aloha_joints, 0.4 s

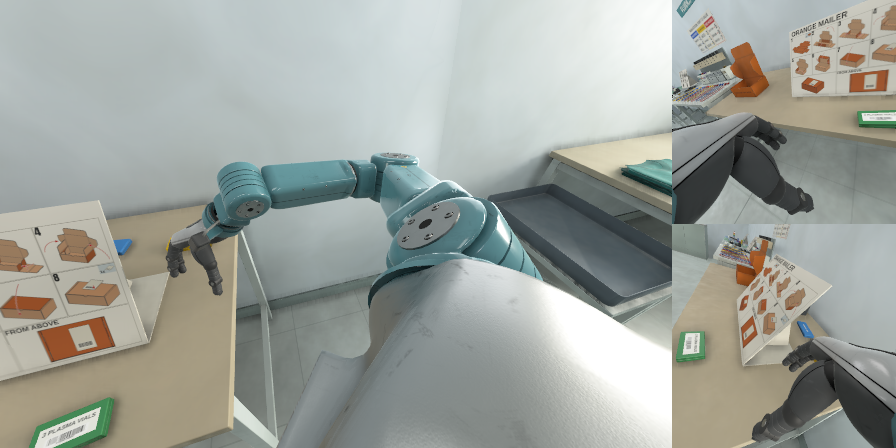R joints 55 67 -47 129 56 -65 64, 479 -222 138, 0 34 -94, 100 0 0, 90, tips 15 -6 124, 21 99 125, 4 99 125. L joints 24 63 -8 122 65 -69 40, 482 301 139, 0 -34 -94, -100 1 0, 79, tips 15 1 125, 21 -94 126, 4 -94 125. Torso joints 260. Base. Head -66 41. Camera 122 -78 522, 31 -69 -66, -91 -41 0
[0.425, 1.106, -0.141, 2.128, 1.133, -1.201, 0.702, 0.83, 0.015, 0.001, 0.125, 0.021, -0.094, 0.126, 0.004, -0.094, 0.125, 0.955, 1.164, -0.825, 2.244, 0.975, -1.131, 1.123, 0.93, 0.015, -0.006, 0.124, 0.021, 0.099, 0.125, 0.004, 0.099, 0.125, 0.260, 0.000, 0.000, 0.000, -1.151, 0.720]

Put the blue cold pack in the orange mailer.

[0.424, 1.107, -0.141, 2.126, 1.135, -1.201, 0.701, 0.83, 0.015, 0.000, 0.125, 0.021, -0.094, 0.125, 0.004, -0.094, 0.125, 0.955, 1.163, -0.825, 2.245, 0.974, -1.133, 1.125, 0.93, 0.015, -0.006, 0.124, 0.021, 0.098, 0.125, 0.004, 0.099, 0.125, 0.260, -0.020, -0.098, 0.092, -1.151, 0.720]
